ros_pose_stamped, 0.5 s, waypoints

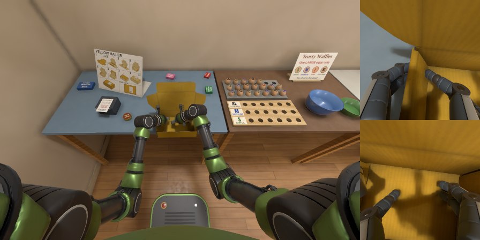R 600 -12 842, 42 5 -91, 23 -97 5, 79, tips 0 -51 146, 12 45 146, -12 46 147. L 623 128 852, 65 9 -75, 6 -100 -7, 19, tips 0 17 141, 12 -19 145, -12 -19 145. Base. Camera 100 -2 1575, 57 0 -82, 0 -100 0
right_pose: {position: {x: 0.5996, y: -0.0119, z: 0.8424}, orientation: {x: 0.969, y: 0.117, z: 0.216, w: 0.001}}
right_gripper: {position: 0.0793}
right_thumb: {thumb_x: 0.0000, thumb_y: -0.0507, thumb_z: 0.1458}
right_index: {index_x: 0.0115, index_y: 0.0454, index_z: 0.1464}
right_middle: {middle_x: -0.0115, middle_y: 0.0459, middle_z: 0.1466}
left_pose: {position: {x: 0.6231, y: 0.1278, z: 0.8523}, orientation: {x: -0.935, y: -0.016, z: -0.351, w: 0.044}}
left_gripper: {position: 0.0190}
left_thumb: {thumb_x: 0.0000, thumb_y: 0.0169, thumb_z: 0.1415}
left_index: {index_x: 0.0115, index_y: -0.0193, index_z: 0.1453}
left_middle: {middle_x: -0.0115, middle_y: -0.0192, middle_z: 0.1453}
base: {forward: 0.0000, left: 0.0000, turn_left: 0.000}

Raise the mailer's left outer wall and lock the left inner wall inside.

right_pose: {position: {x: 0.5961, y: -0.0116, z: 0.8305}, orientation: {x: 0.969, y: 0.127, z: 0.209, w: 0.018}}
right_gripper: {position: 0.0477}
right_thumb: {thumb_x: 0.0000, thumb_y: -0.0305, thumb_z: 0.1440}
right_index: {index_x: 0.0115, index_y: 0.0316, index_z: 0.1454}
right_middle: {middle_x: -0.0115, middle_y: 0.0311, middle_z: 0.1455}
left_pose: {position: {x: 0.6275, y: 0.1348, z: 0.8469}, orientation: {x: -0.934, y: -0.016, z: -0.355, w: 0.035}}
left_gripper: {position: 0.0033}
left_thumb: {thumb_x: 0.0000, thumb_y: -0.0005, thumb_z: 0.1355}
left_index: {index_x: 0.0115, index_y: 0.0007, index_z: 0.1373}
left_middle: {middle_x: -0.0115, middle_y: -0.0018, middle_z: 0.1389}
base: {forward: 0.0001, left: 0.0003, turn_left: 0.001}
